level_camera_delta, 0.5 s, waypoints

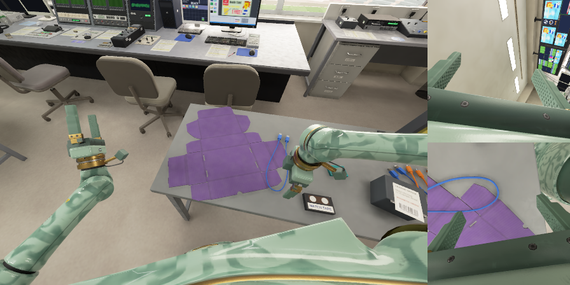R 257 497 218, 0 100 -1, -32 -1 -95, 110. L -375 300 328, -17 -62 77, -32 77 55, 110. Base. Head -11 53. Camera 625, 0 80 61, 100 0 0

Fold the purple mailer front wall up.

R500501500500500500500 L725590580446578499500 B500500500
